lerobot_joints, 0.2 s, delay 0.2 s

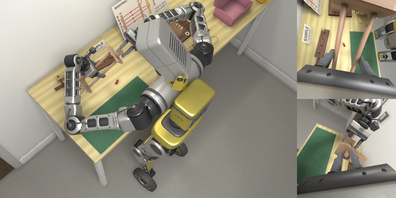R joints 78 49 -69 130 -94 49 -39, 371 3 325, 22 80 -57, 78 20 59, 25. L joints 57 40 -46 100 -83 93 -52, 424 110 228, -15 -56 -82, -97 26 0, 72. Torso joints 457. Base. Camera -266 623 1557, 26 -38 -89, -74 -67 6
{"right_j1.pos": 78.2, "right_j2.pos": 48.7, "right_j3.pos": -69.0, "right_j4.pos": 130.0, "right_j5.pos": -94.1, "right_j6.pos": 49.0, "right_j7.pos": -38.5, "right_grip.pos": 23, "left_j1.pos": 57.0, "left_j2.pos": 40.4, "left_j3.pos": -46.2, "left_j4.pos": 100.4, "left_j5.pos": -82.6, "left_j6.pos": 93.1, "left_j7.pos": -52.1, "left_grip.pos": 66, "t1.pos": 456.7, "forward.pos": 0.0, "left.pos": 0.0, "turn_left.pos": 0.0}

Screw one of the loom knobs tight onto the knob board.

{"right_j1.pos": 79.2, "right_j2.pos": 49.1, "right_j3.pos": -70.8, "right_j4.pos": 129.9, "right_j5.pos": -94.1, "right_j6.pos": 47.7, "right_j7.pos": -94.1, "right_grip.pos": 23, "left_j1.pos": 56.8, "left_j2.pos": 40.5, "left_j3.pos": -46.2, "left_j4.pos": 100.4, "left_j5.pos": -82.7, "left_j6.pos": 92.9, "left_j7.pos": -52.3, "left_grip.pos": 59, "t1.pos": 458.9, "forward.pos": -0.1, "left.pos": -0.1, "turn_left.pos": 0.0}
